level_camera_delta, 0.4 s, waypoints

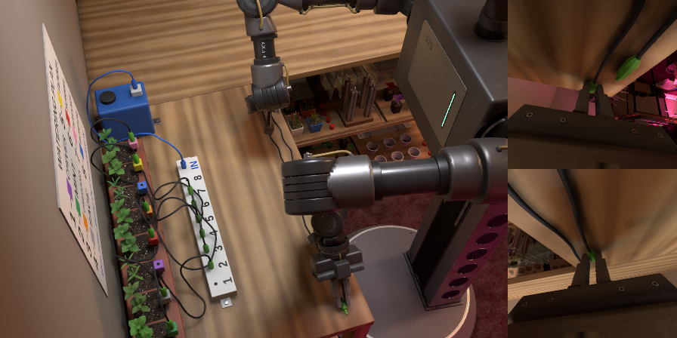R 7 1178 1146, -17 79 59, -96 0 -27, 11. L 191 1178 520, 17 79 -59, 96 0 28, 11. Camera 1196, -1 79 61, 100 1 0

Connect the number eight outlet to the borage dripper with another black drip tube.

R450371448472514506489 L409370522520486520489
